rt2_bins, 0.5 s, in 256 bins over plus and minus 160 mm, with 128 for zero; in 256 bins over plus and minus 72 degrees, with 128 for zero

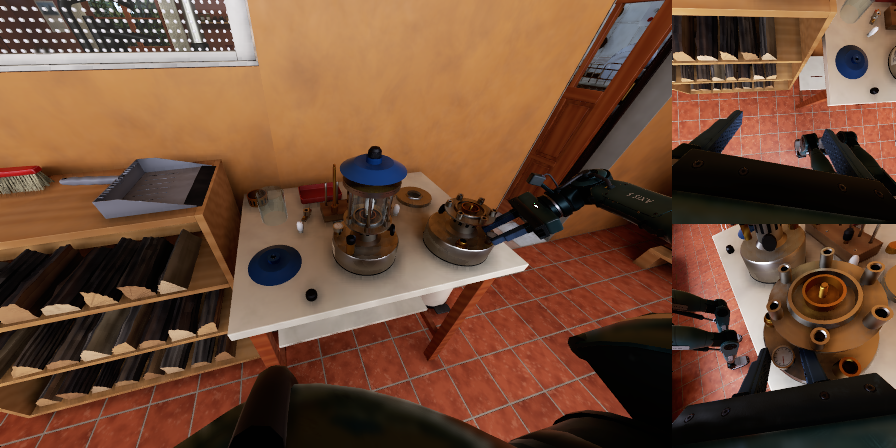R 438 -517 94, 20 69 -70, 96 -28 0, 39. L 320 379 291, 41 -11 -91, -26 -97 0, 110. Base. Camera 112 -20 490, 75 -18 -64, -23 -97 0

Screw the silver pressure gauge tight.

0 128 128 128 128 128 127 214 128 128 128 128 128 128 0 128 128 128
